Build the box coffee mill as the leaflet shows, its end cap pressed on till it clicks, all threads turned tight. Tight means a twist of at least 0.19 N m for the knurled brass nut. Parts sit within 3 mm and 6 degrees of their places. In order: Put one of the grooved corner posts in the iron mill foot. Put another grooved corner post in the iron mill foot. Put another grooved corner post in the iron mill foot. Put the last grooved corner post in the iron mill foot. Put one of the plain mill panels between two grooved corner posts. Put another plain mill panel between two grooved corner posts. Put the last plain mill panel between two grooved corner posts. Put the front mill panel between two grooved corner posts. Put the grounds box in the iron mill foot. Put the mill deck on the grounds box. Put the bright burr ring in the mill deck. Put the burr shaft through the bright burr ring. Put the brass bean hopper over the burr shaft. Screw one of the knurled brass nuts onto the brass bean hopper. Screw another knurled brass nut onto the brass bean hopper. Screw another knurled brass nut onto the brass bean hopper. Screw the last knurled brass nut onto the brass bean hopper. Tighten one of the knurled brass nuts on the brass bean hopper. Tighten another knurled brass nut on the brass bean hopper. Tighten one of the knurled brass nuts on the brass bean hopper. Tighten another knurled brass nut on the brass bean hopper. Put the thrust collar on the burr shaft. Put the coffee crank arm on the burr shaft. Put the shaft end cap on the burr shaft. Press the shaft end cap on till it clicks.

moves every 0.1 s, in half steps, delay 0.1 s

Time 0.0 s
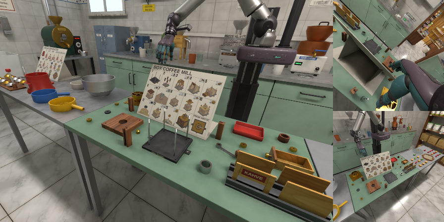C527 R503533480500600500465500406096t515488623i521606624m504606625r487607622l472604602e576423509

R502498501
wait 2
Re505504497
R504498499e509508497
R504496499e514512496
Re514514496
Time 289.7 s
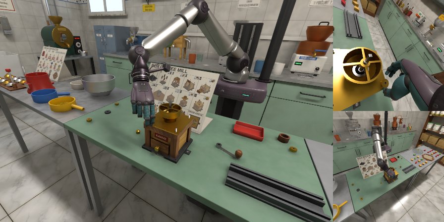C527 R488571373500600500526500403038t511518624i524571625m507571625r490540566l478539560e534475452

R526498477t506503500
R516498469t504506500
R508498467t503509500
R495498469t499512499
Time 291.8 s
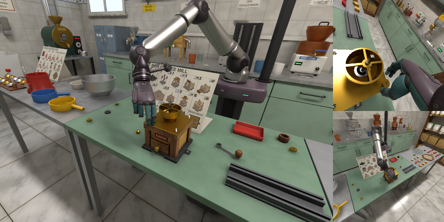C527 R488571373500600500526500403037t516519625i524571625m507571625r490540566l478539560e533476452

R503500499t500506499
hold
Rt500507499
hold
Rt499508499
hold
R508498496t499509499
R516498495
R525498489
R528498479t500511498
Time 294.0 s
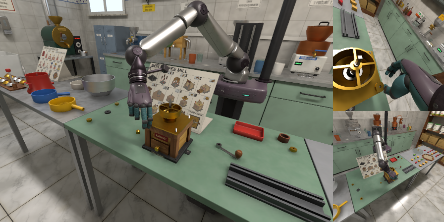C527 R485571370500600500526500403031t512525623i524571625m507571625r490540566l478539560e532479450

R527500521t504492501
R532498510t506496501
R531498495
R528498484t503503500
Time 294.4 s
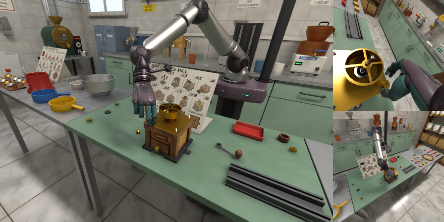C527 R489571373500600500526499403041t516515625i524571625m507571625r490540566l478539560e534475452

R521500475t501505500
R512498470t500507500
R500498468t498510499
R488498471t496513499
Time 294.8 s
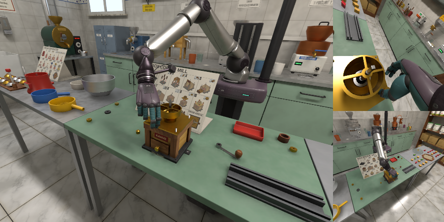C527 R492571368501600500525500403041t522515625i524571625m507571625r490540566l478539560e535476449

R477498480t493512499
R468498494t491508499
R470500509t493503499
R473500519t495499500
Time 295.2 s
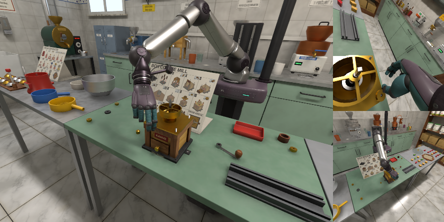C527 R488571366500600500526500403027t515529624i524571625m507571625r490540566l478539560e533479447

R481498527t497497500
R492498531t499495501
R507498532t501495500
R519498527t503495501
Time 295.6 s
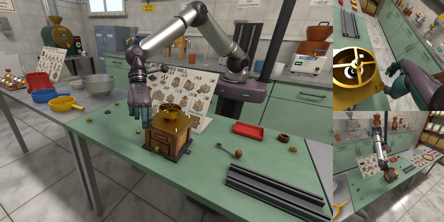C527 R485571370500600500526499403030t510526624i524571625m507571625r490540566l478539560e532479450

R521498521t505495501
R517498512t507496501
Rt508498500
Rt507501500
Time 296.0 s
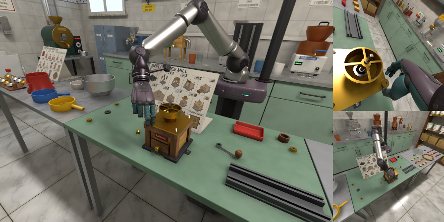C527 R488571373500600500526500403038t514519625i524571625m507571625r490540566l478539560e533476452

hold
Rt503504500
R509498499t502505500
R518498497t502506500
R526498491t501507499
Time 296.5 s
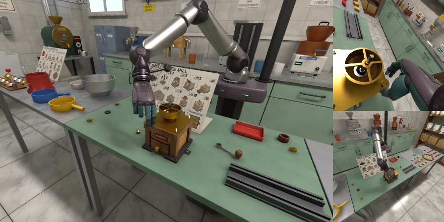C527 R488571373500600500526500403039t516518625i524571625m507571625r490540566l478539560e533476452

R528498484t501508499
R523498474t501510499
R513498466t500511499
R501498465t498513498
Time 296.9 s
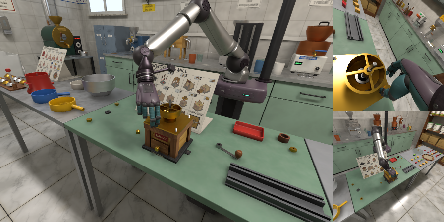C527 R492571370501600500526500403038t521519625i524571625m507571625r490540566l478539560e535475450

R486500470t495511498
R478498483t493507499
R474498496t497499500
R472498508t499495501
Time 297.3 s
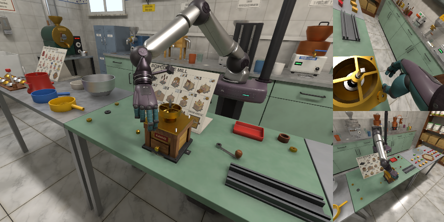C527 R489571366500600500526500403027t515529623i524571625m507571625r490540566l478539560e533478447

R476500517t500493501
R481500526t500492501e496500505
R493500534t500491501
R506500535t501490501
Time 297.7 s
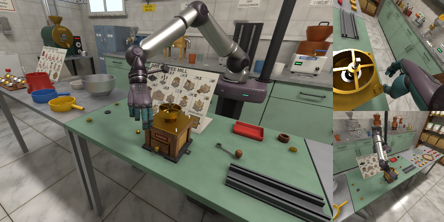C527 R485571368500600499526499403029t513528623i524571625m507571625r490540566l478539560e532479448

R517500533t503490501
R522500524t505491501
Rt506495501
Rt504499501
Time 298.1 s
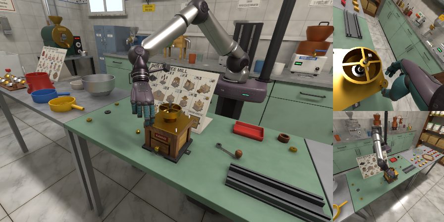C527 R488571373500600500526499403040t515517624i524571625m507571625r490540566l478539560e533476451

R504498501t501503500
Rt499505499
Rt499506499
R500498506t499506499i500499500m500499500
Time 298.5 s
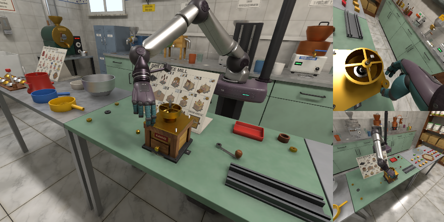C527 R488571373500600500526500403038t516518624i524571625m507571625r490540566l478539560e533476451

R497496516t500517497i499493499m499493498r500501498l501500498
R496496520500484500500t502530492i499487497m499487496r500500497l501500497
R499496516500456500500t503534488i498484496m499485494
R502498507500446500500t502523492i499492498m500492497r500500497l501501497
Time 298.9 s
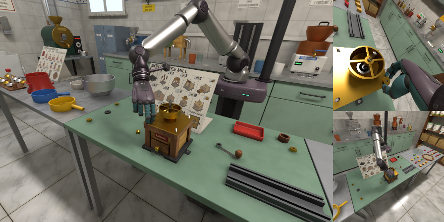C527 R487571376500600500534500406017t516531623i523564624m506562622r490540563l479539557e532477452

R502496501500460500500t498492502i501506502m501508503r500500502l500500502
R504496501t497490503i501506502m501509504r500500502l500500502
Rt497490503i501506502m501510504l500499502
Rt499495501i500502500m500503501r500500502l500500501
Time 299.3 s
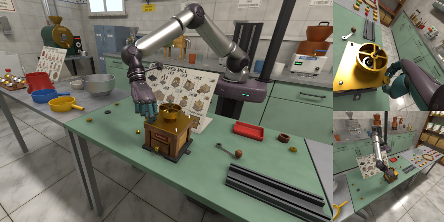C527 R487570376500600500550499413032t515523625i524570626m507570626r490540564l479539559e530481451

Rt500501499i500499499m500499499
hold
Ri500499500
R501498503m500499500
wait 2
Rt500504500i500494500m500495500
hold
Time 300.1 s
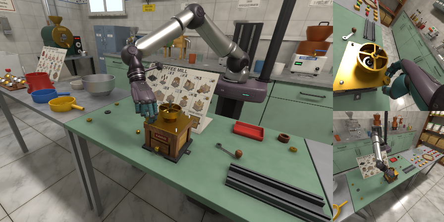C527 R487571376500600500550500413030t515525624i524569626m507569625r490540566l478539559e530481451

Ri500494500m500495500
Rt500504500i500499499m500495500
Rm499500500
Rt500504501m500501500
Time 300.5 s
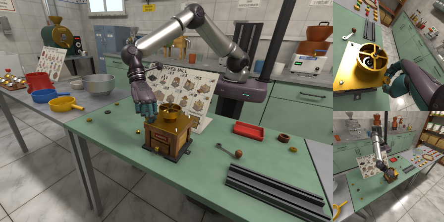C527 R487570376500600500550500413021t515529624i524565625m506565626r490540566l478539559e530481451

Rt501505498i499495499m500496498
Rt502515495i498489498m500490496r500501498l501500498
Rt502519493i498487497m499487495r500500497
Rl501501497
Rt501519493i499488496r500500497
Rm500490496r500500497l501500498
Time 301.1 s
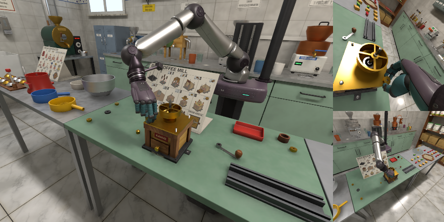C527 R487571376500600500550500413016t515531624i524563625m506562625r490540562l479540556e530481451

R501500503l500500498
Rr500500497l500500498
R501500503500516500500
R501500503500542500500t501521493i497488496m500489496r500501497l500501498
R501498503500566500500t502524491i497487495m499488495l500501498
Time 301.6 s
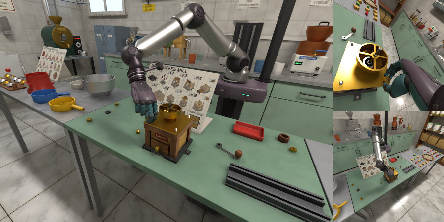C527 R487571376501600500546499411016t515531624i525562625m506562625r490540559l479540554e531479452

R501498503500578500500t503527490i497485495m499486494r500501498l500501498
R499498502502580501500t505528489r500501498l500501498
R500498500501582503500
R500500500501582503500t505521493i497489496m500489495r500501499
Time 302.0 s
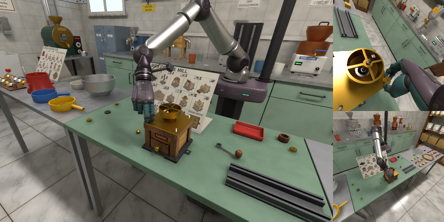C527 R487571376501600500502500400016t513532624i525562625m506562625r490541557l478541551e539470453

R499500502499582502500t505519494i497490497m500490496r499502499
R499498502499560502500t506520493
R499498504499524502500t506522492i498489496m499489495
R497498503500496500500t507525491i498488496m499488495
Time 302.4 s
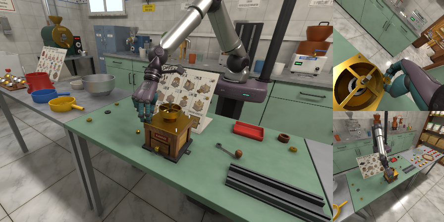C527 R488571376500600500460500408016t513531624i524562625m507562625r490543556l478542551e547464449

Rt507527489i498486495m499486494
Rt507529488i497485494
R499498502
hold
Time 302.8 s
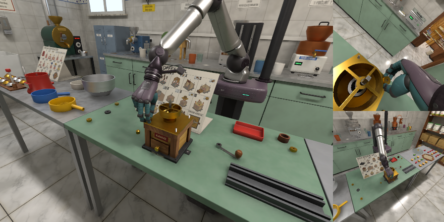C527 R487571376501600500464500407016t514531624i524561625m506562625r490543556l478542551e545464450

hold
R499498502499466502500t503515495i498492497m500493497
R499498502499432502500t501500500i501500500m500499500e453536523
R499498502500408500500t500498500i500502500m500502500
R501498503500402500500t499496500i500503500m500504500
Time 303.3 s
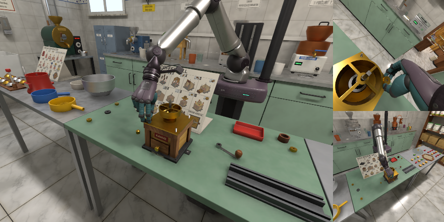C527 R487571376500600500486500401018t516530624i525563625m506562625r490543556l478542551e539469453

R504498501500400500500t498496500i499503500m500505500
R503498503498406499500t499497500
R501498503498434499500i500502500r500499501l500499501
Rt501500500i500501500m500501500r500499502
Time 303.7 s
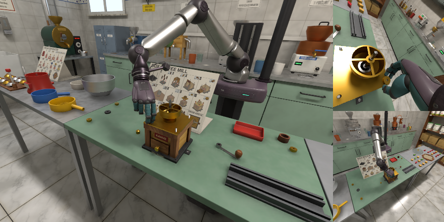C527 R487570376500600500542500409026t514526624i524567626m506567625r490543556l478542551e530480452

R501498503500490500500t501500500r500498506l501498505
Rr500499504l501499504
R502498501r501498504l501498504
Rr500499505l501499503
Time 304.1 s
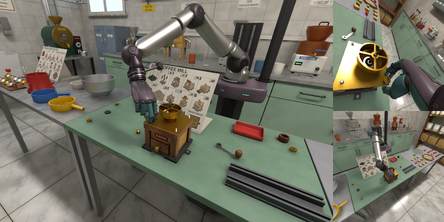C527 R487570376500600500550500413027t515526624i524567625m506568625r490541561l478540555e530481452

hold
Rr500501503
R504498499r500500502l500500502
Rr500500501
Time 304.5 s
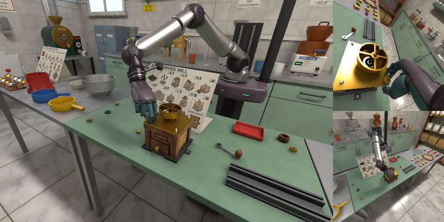C527 R487571376500600500550500413027t515526624i524567625m506568625r490540565l479539558e530481451

hold
R502498501
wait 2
Rt500504500i499495500m500495500
hold
